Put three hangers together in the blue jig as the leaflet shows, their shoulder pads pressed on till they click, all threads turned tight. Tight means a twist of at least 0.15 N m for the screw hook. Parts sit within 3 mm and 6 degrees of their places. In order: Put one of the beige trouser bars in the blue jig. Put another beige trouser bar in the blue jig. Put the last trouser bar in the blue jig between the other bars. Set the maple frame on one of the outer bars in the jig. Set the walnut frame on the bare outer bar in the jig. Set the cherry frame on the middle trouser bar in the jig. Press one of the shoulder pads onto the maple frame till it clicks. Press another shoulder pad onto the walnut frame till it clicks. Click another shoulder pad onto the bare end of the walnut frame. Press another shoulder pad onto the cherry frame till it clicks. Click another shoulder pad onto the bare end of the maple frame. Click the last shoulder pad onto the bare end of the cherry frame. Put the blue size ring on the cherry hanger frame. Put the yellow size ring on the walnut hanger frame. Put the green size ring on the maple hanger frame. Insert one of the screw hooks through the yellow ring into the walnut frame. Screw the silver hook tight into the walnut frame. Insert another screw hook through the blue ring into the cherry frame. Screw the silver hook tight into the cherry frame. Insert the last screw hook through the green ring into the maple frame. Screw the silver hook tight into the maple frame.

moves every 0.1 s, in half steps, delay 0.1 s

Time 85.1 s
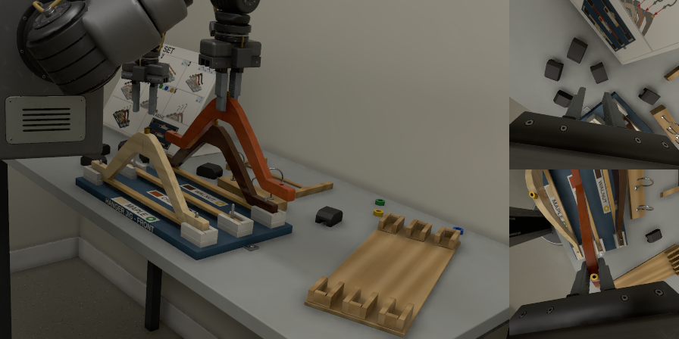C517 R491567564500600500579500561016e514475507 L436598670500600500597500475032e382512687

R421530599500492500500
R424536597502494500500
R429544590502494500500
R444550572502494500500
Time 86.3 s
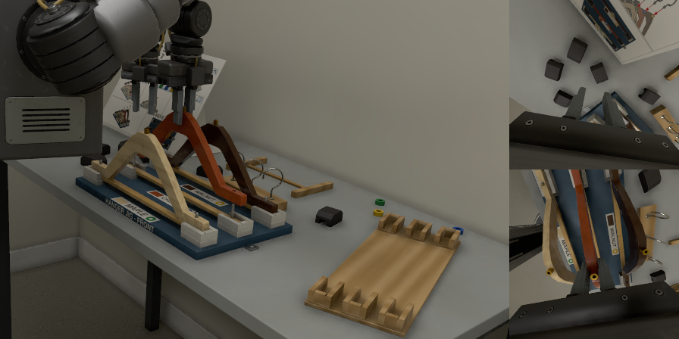C517 R469583591500600500574500567016e498487542 L436598670500600500597500475032e382512687

R502504502
R502504500
R500506500
R498510500
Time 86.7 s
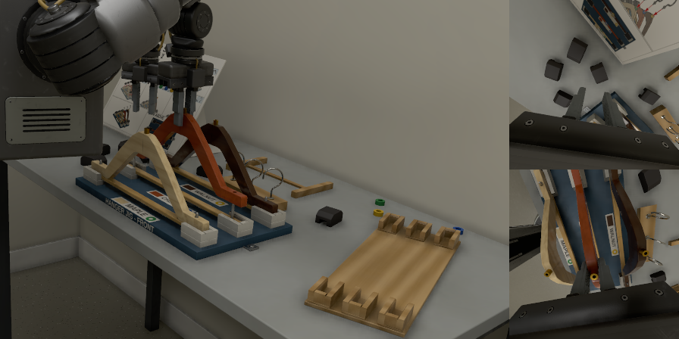C517 R470584591500600500575500567016e498488542 L436598670500600500597500475032e382512687

R498512500
R500514498
R500510498
hold
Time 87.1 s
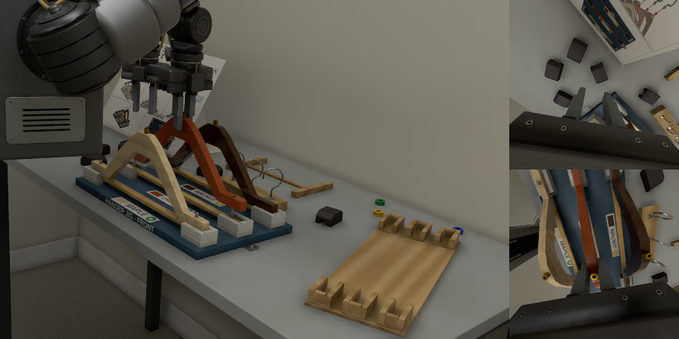C517 R470586591500600500574500567016e498489543 L436598670500600500597500475032e382512687

R500500500
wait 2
R500506500
R500514498
R500520498
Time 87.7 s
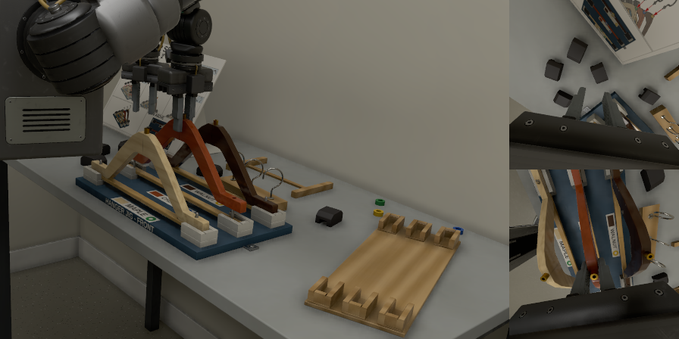C517 R470587591500600500574500567016e499491543 L436598670500600500597500475032e382512687

R500518498
R500514500
R500510500
R500508500
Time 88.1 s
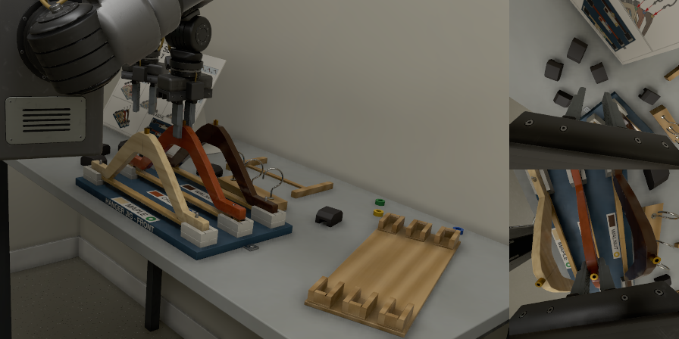C517 R470591591500600500574500567016e499493544 L436598670500600500597500475032e382512687

R500506500
hold
hold
hold
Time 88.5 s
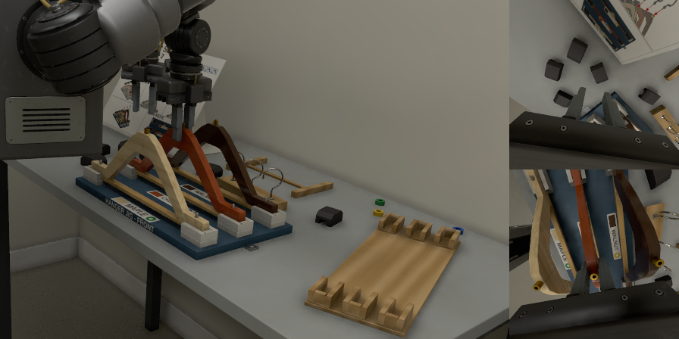C517 R469592591500600500574500567016e499493545 L436598670500600500597500475032e382512687

hold
hold
R500500500500500500540
R500500498500500500540
R500500498500500500540
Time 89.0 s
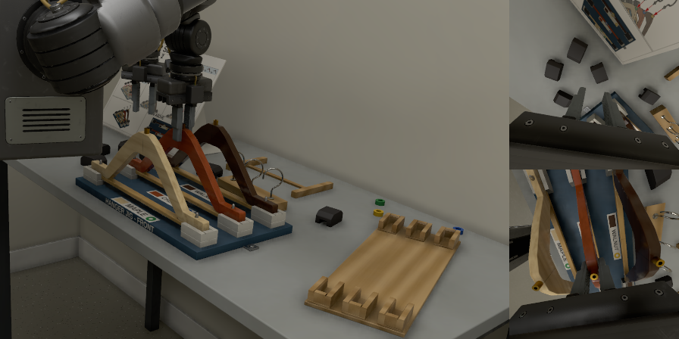C517 R470592591500600500574500567019e499494545 L436598670500600500597500475032e382512687

R500500498500500500538
hold
hold
hold
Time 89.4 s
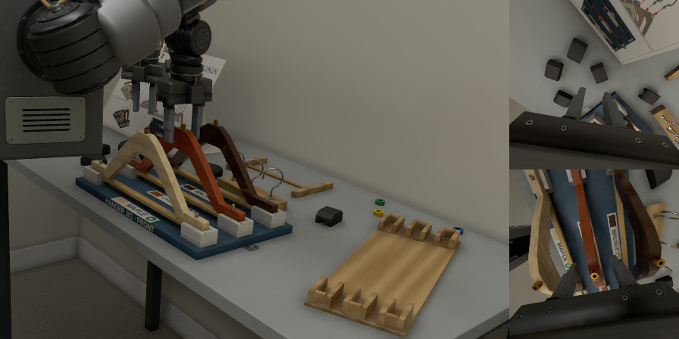C517 R470592591500600500574500567057e499494544 L436598670500600500597500475032e382512687

hold
R500486500
R500466500
R500440500500504500500
R502422498500510500500
R512420498500518500500
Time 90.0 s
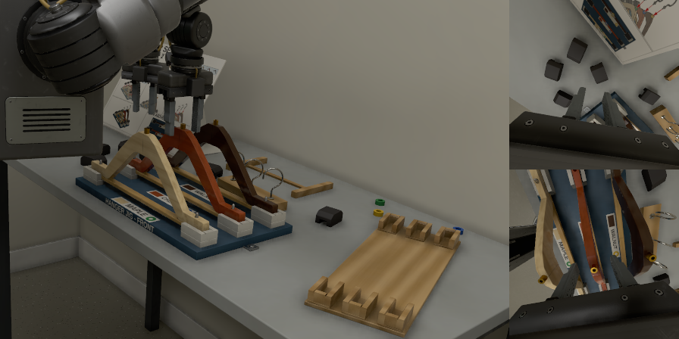C517 R470587591500600500575500566057e499490543 L436598670500600500597500475032e382512687

R531432499500530500500
R555458499498538500500
R577482498500542500500
R598506497500542500500
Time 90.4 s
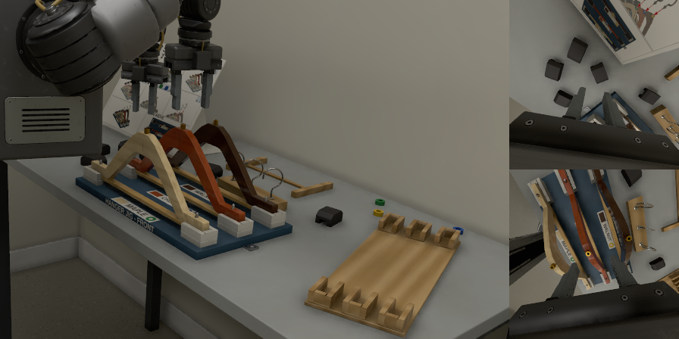C517 R475573591500600500585500552057e499483537 L436598670500600500597500475032e382512687

R610524495500542500500
R616534496500542500500
R616536496500542500500
R614538498500540500500
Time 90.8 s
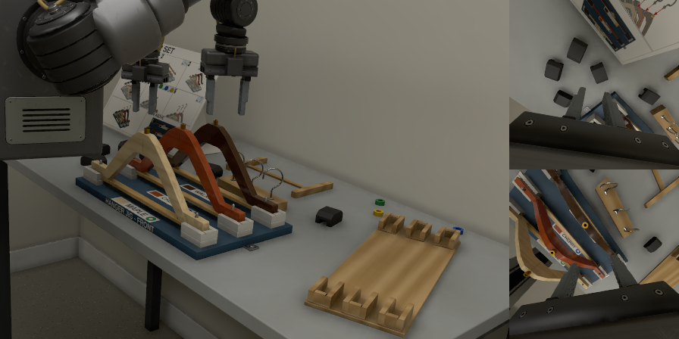C517 R494577591500600500596500527057e507487533 L436598670500600500597500475032e381512687

R612540496500542500500
R612546498500542498500
R610548497500542498500
R610552497500542498500
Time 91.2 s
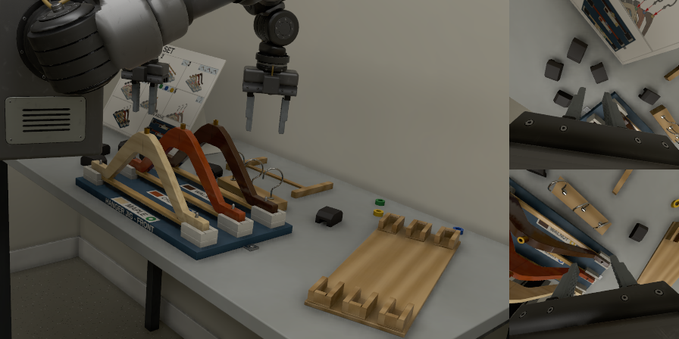C517 R516584590499600500600501500057e513496531 L436598670500600500597500475032e381512687

R608554497500542498500
R606556497500542498500
R604556498500540498500
R593560499500540498500
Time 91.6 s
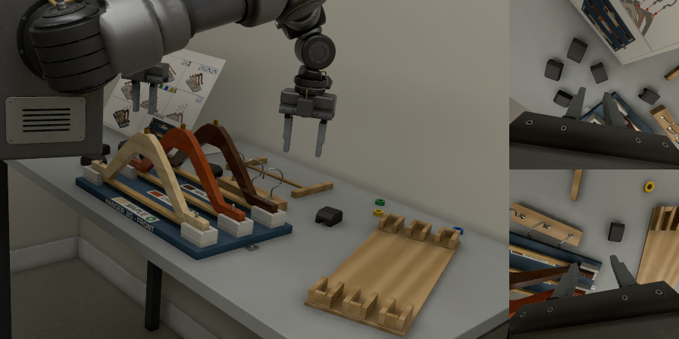C517 R536594589499600499596500472057e516507533 L436598670500600500597500475032e381512687

R579566501500540498500
R555566501500534498500
R530558501502524498500
R512540502502514498500
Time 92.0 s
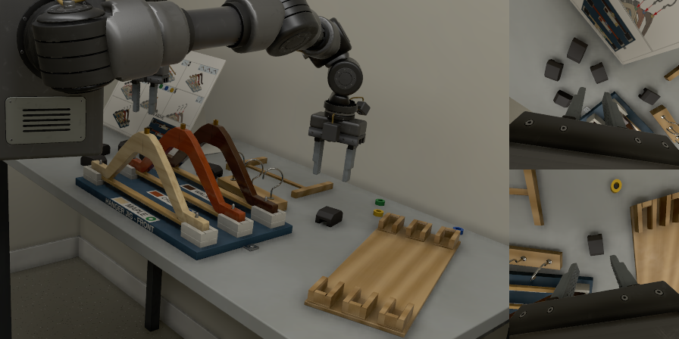C517 R552606589499600499586500449057e513522541 L436598670500600500597500475032e382512687

hold
hold
R500498502500500500500
hold
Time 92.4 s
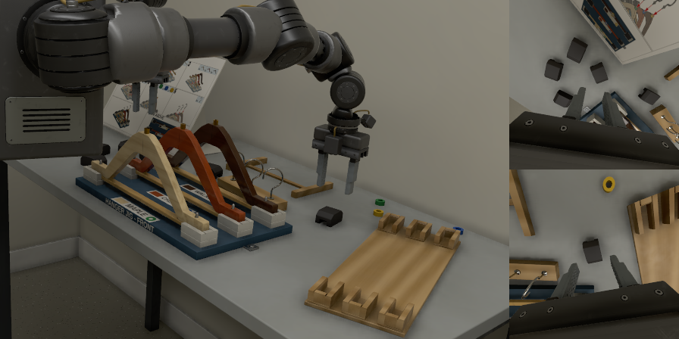C517 R553611589500600500582500443057e513526542 L436598670500600500597500475032e382512687

hold
R498522500
R496546499
R496570501
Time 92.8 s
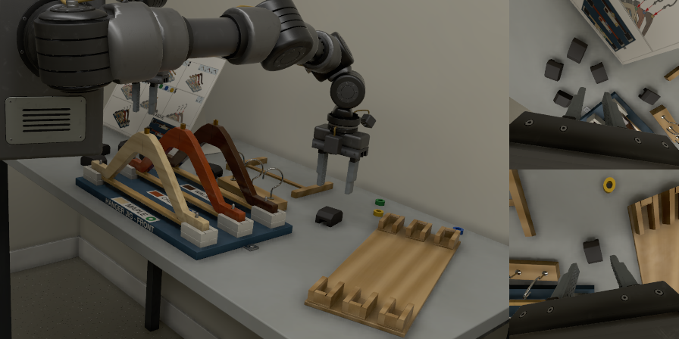C517 R553612589500600500582500443057e513527542 L436598670500600500597500475032e382512687

R498572502
R498566502
R500552500
R500530500
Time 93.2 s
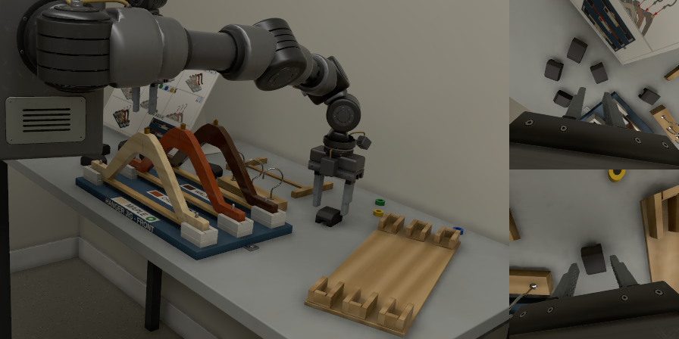C517 R553625589499600500582500443057e511537544 L436598670500600500597500475032e382512687

hold
hold
hold
R500498500500500500460
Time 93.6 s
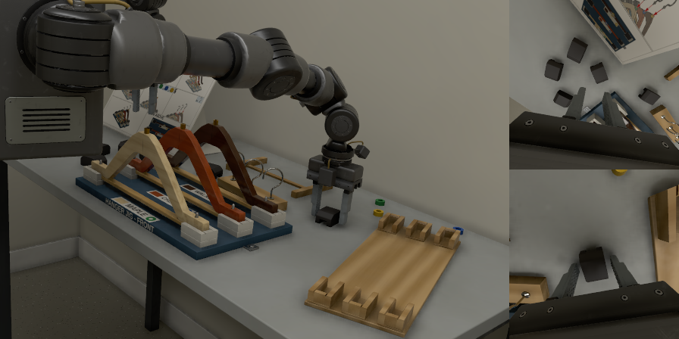C517 R552629589500600500582500443057e510540545 L436598670500600500597500475032e382512687

R500500500500500500460
R500500500500500500460
R500500500500500500460
R500500500500500500462
hold
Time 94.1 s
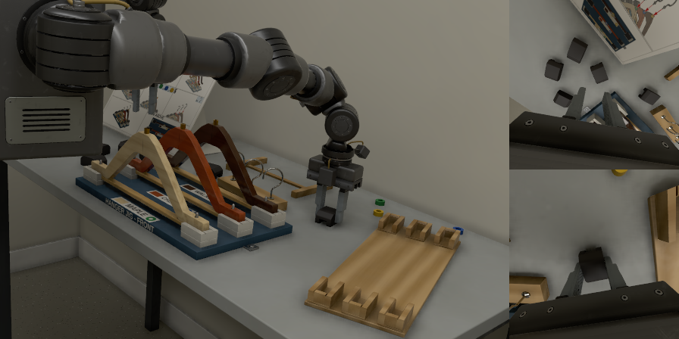C517 R553629590500600500582500443037e510541545 L436598670500600500597500475032e382512687

R500488498500498500500
R498468498500494500500
R496448487500484500500
R486434471500472500500
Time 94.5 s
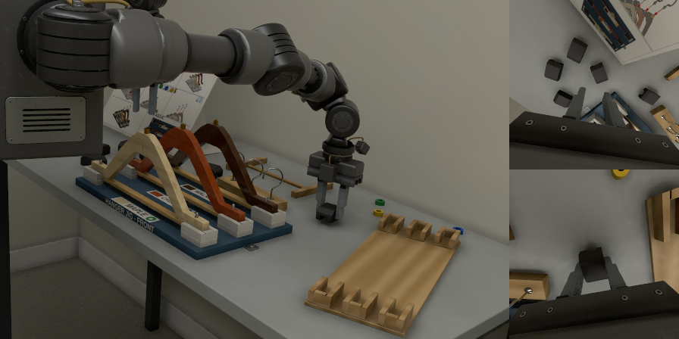C517 R552626589500600500584500445037e511538544 L436598670500600500597500475032e382512687

R476430449500464500500
R461436427500460500500
R450448411500458502500e559414386
R440458405500456502500e546424390
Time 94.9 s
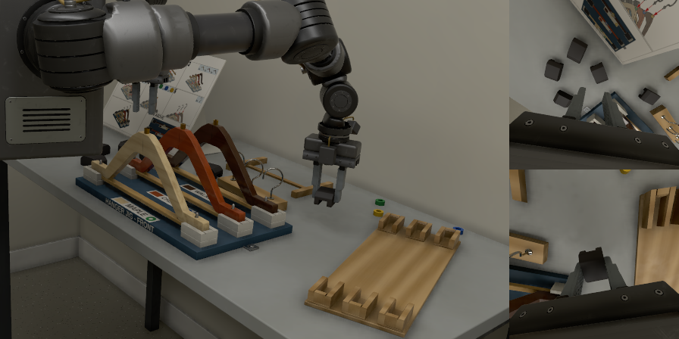C517 R546612577501600500595499470037e525518524 L436598670500600500597500475032e382512687

R432464408500456502500
R421468414498456502500
R410470427498458502500
R401474437498458502500
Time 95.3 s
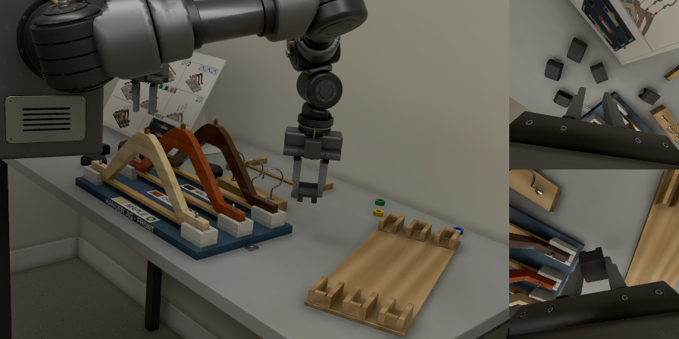C517 R534607563501600500600499494037e529509510 L436598670500600500597500475032e382512687

R391478448500458502500
R386484453498456502500e494468485
R381486457498456502500e490470500
R379492458498456502500e487476516
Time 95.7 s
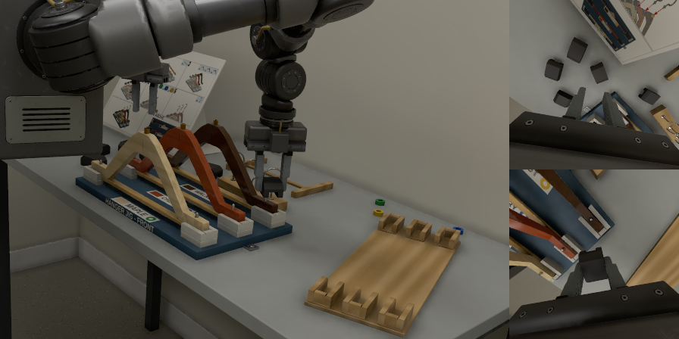C517 R514602553501600501597499523037e530502502 L436598670500600500597500475032e382512687

R383496459498458502500e485486528
R385504459498458502500e486490538
R401518464498458502500
R420536471500458502500
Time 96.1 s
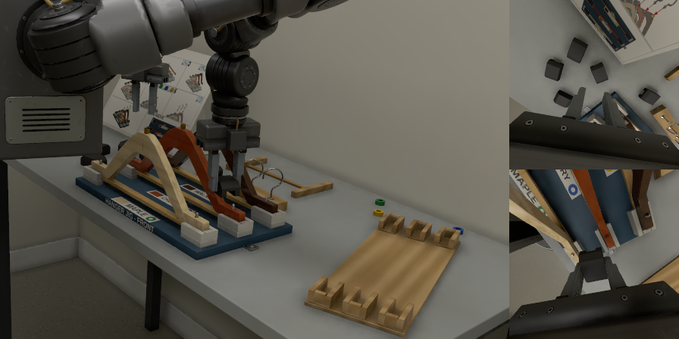C517 R490602545501600500586499552037e526498509 L436598670500600500597500475032e382512687

R448548484500466502500
R473552492500474502500
R490540496500486502500
R498522498500494500500
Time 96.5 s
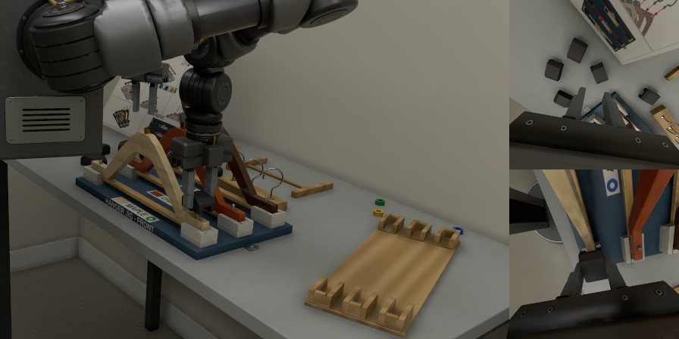C517 R483610543500600500575500566037e526505516 L436598670500600500597500475032e382512687

hold
hold
hold
R500502500
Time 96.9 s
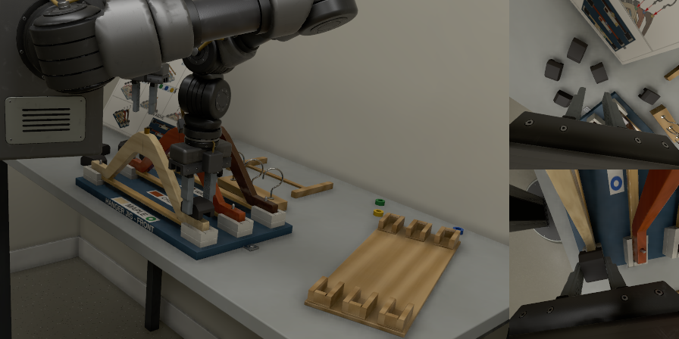C517 R483612542500600500574500567037e526508516 L436598670500600500597500475032e382512687

R498506500
R498508500
R498506500
R500506500
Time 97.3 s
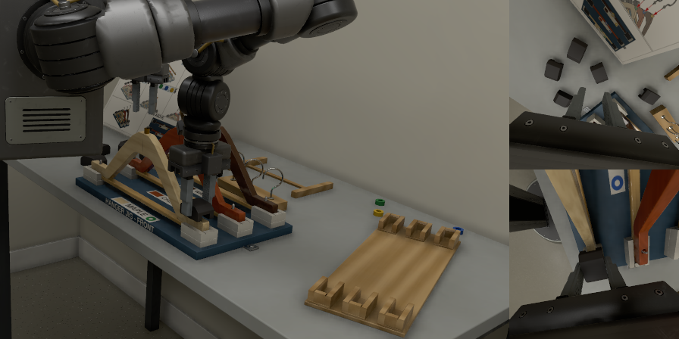C517 R483613542500600500574500567037e526509517 L436598670500600500597500475032e382512687

R500508500
R500510500
R500512500
hold
